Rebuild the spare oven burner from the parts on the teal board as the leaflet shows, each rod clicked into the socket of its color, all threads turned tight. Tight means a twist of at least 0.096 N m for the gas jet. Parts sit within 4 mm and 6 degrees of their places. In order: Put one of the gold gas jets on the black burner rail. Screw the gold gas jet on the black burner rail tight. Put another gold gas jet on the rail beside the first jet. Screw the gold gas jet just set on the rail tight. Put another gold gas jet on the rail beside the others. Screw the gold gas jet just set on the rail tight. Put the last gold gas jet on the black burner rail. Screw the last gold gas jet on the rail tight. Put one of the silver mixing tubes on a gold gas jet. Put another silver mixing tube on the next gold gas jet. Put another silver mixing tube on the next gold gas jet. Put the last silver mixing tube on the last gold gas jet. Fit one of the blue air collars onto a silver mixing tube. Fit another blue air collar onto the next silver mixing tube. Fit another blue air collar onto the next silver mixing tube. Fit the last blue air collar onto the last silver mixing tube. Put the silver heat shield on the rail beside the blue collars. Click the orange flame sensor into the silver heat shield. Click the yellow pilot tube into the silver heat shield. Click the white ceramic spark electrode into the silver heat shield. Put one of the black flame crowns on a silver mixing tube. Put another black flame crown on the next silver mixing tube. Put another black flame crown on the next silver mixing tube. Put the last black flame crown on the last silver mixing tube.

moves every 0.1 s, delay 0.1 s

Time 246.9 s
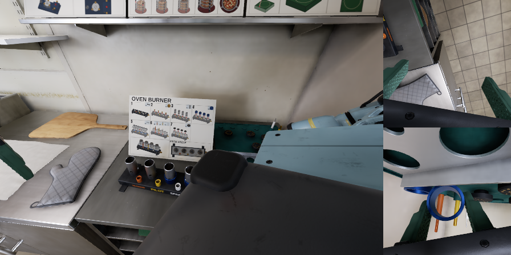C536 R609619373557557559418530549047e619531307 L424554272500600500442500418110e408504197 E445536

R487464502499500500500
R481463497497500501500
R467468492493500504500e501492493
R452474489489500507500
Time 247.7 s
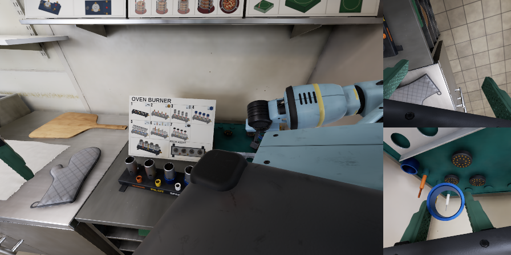C536 R577597367547577543414530541047e615529314 L424555272500600500442500418110e408505197 E445536

R435500482481500511500e476528544
R434500482481500511500e469527545
R434501482480500511500e466527543
R433500483480501512500
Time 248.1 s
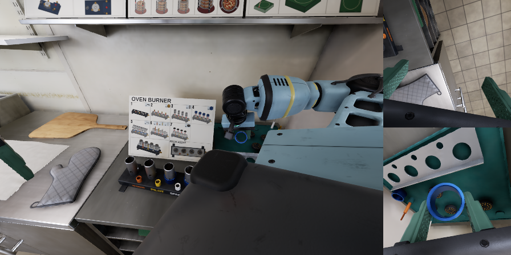C536 R549596359534592519409526532047e603541332 L424554272500600500442500418110e408504197 E445536

R433499482480501512500
R434499481481500512500
R435499482481500512500
R435498482481500512500
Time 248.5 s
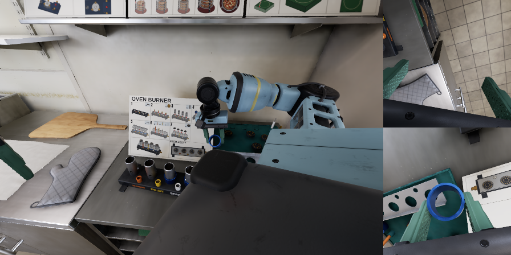C536 R520595351517598491405518526047e584551347 L424554272500600500442500418110e408504197 E445536

R435497482482500512500
R435497482483500511500
R435499483484500510500e453515512
R437501483485501510500
